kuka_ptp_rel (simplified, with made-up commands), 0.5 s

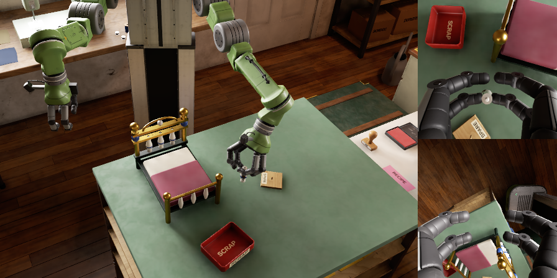R joints 8 -20 96 35 122 145 -66, 490 -252 248, 0 0 -100, -100 0 0, 48, tips 19 -32 130, 18 32 130, -18 32 130, -18 -32 130. L joints 23 -11 72 27 59 -94 42, 569 266 106, 34 -40 -85, -76 -65 0, 5, tips 19 16 128, 18 -5 127, -18 -13 130, -18 13 130. Torso joints 838. Base. Camera 1485 98 1117, -72 5 -69, 4 100 3

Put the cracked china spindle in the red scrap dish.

R: PTP_REL {A1 0.00, A2 -0.06, A3 0.05, A4 0.03, A5 -0.01, A6 0.01, A7 -0.01}
R: GRIP(47.8)
L: PTP_REL {A1 -12.78, A2 3.03, A3 2.97, A4 -0.27, A5 -28.08, A6 23.97, A7 44.85}
L: GRIP(4.8)
